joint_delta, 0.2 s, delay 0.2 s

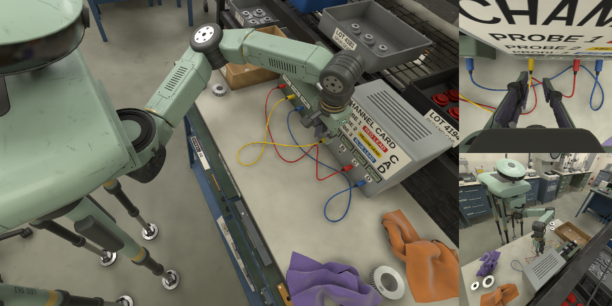R joints -33 109 71 101 82 96 114, 720 -183 100, 27 -5 -96, -11 -99 2, 27. Torso joints 552. Base. Camera 223 -391 651, 33 44 -84, 85 -52 6

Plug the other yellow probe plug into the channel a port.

R419506391683547420363533
